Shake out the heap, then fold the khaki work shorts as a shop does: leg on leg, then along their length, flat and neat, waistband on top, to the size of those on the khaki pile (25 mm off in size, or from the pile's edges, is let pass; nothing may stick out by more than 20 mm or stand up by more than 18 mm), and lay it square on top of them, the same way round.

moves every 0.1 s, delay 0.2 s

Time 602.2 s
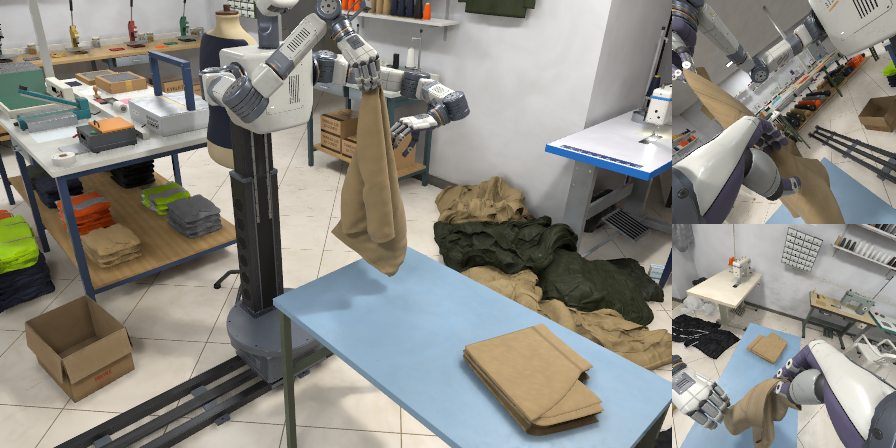C527 R526581620530594517550500413000t517540626i523553626m504548625r487547622l472549610e439590610 L547639650455588485584547528050t515486625i521420625m504420625r488420622l472418609e571610738

hold
hold
hold
hold
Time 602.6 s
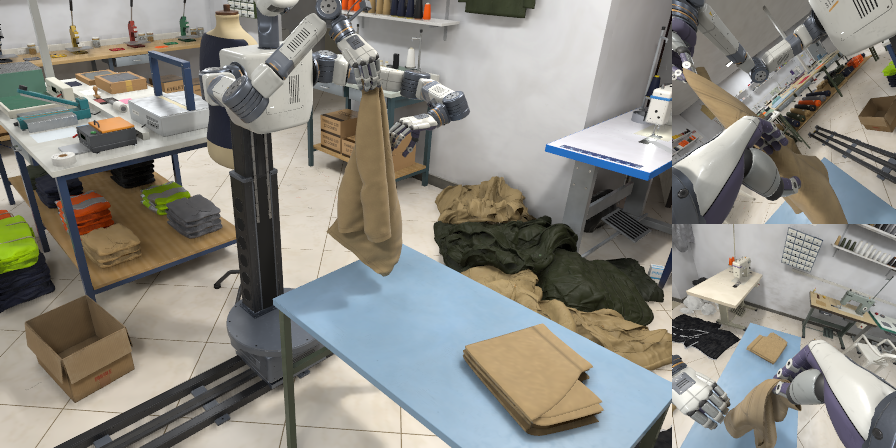C527 R526581620530594517550500413000t517540626i523553626m504548625r487547622l472549610e439590610 L547639650455588485584547528050t515486625i521420625m504420625r488420622l472418609e571610738

hold
hold
hold
hold
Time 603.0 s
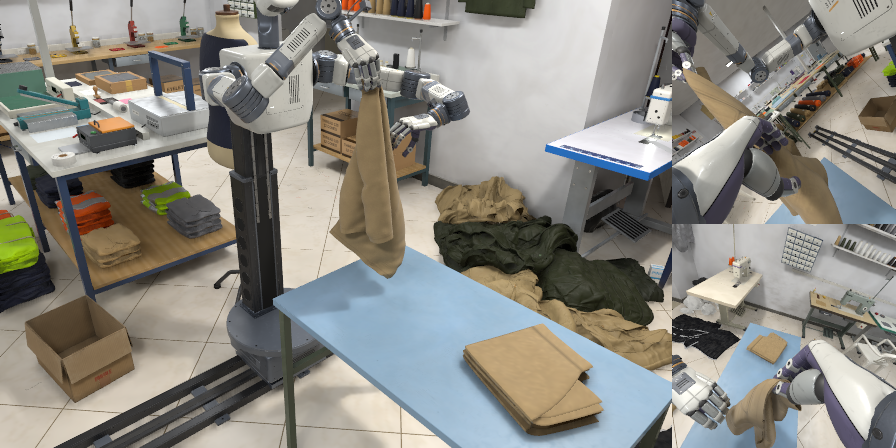C527 R526581620530594517550500413000t517540626i523553626m504548625r487547622l472549610e439590610 L547639650455588485584547528050t515486625i521420625m504420625r488420622l472418609e571610738

hold
hold
hold
hold
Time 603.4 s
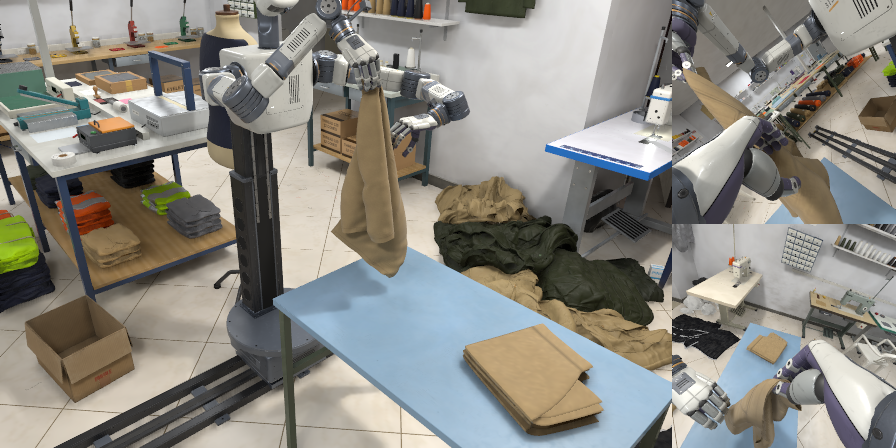C527 R526581620530594517550500413000t517540626i523553626m504548625r487547622l472549610e439590610 L547639650455588485584547528050t515486625i521420625m504420625r488420622l472418609e571610738

hold
hold
hold
hold
